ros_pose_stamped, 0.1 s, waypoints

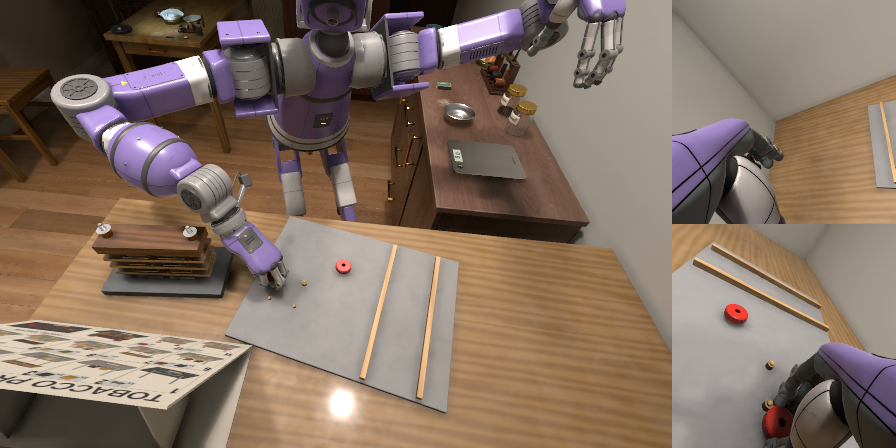R 462 -236 847, 0 0 -100, 81 58 0, 28, tips 15 25 125, 24 69 125, 6 68 126, -10 41 65. L 419 300 1215, 0 0 -100, -100 0 0, 96, tips 15 12 123, 21 -106 124, 4 -106 125, -13 -107 122. Base. Camera 837 -228 1438, -61 22 -76, 29 96 4
right_pose: {position: {x: 0.4621, y: -0.2363, z: 0.8471}, orientation: {x: -0.458, y: -0.889, z: -0.001, w: 0.001}}
right_gripper: {position: 0.0285}
right_thumb: {thumb_x: 0.0155, thumb_y: 0.0247, thumb_z: 0.1246}
right_index: {index_x: 0.0237, index_y: 0.0687, index_z: 0.1251}
right_middle: {middle_x: 0.0062, middle_y: 0.0677, middle_z: 0.1256}
right_ring: {ring_x: -0.0097, ring_y: 0.0406, ring_z: 0.0655}
left_pose: {position: {x: 0.4189, y: 0.3001, z: 1.2148}, orientation: {x: -0.708, y: 0.707, z: 0.000, w: 0.000}}
left_gripper: {position: 0.0960}
left_thumb: {thumb_x: 0.0151, thumb_y: 0.0120, thumb_z: 0.1231}
left_index: {index_x: 0.0211, index_y: -0.1057, index_z: 0.1242}
left_middle: {middle_x: 0.0040, middle_y: -0.1062, middle_z: 0.1253}
left_ring: {ring_x: -0.0125, ring_y: -0.1069, ring_z: 0.1215}
base: {forward: 0.0000, left: 0.0000, turn_left: 0.000}

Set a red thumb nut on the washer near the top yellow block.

right_pose: {position: {x: 0.4609, y: -0.2378, z: 0.8655}, orientation: {x: -0.462, y: -0.887, z: -0.002, w: 0.001}}
right_gripper: {position: 0.0135}
right_thumb: {thumb_x: 0.0155, thumb_y: 0.0337, thumb_z: 0.1226}
right_index: {index_x: 0.0237, index_y: 0.0642, index_z: 0.1243}
right_middle: {middle_x: 0.0061, middle_y: 0.0633, middle_z: 0.1239}
right_ring: {ring_x: -0.0097, ring_y: 0.0406, ring_z: 0.0608}
left_pose: {position: {x: 0.4192, y: 0.3004, z: 1.2154}, orientation: {x: -0.708, y: 0.707, z: 0.000, w: 0.000}}
base: {forward: 0.0010, left: 0.0003, turn_left: 0.000}
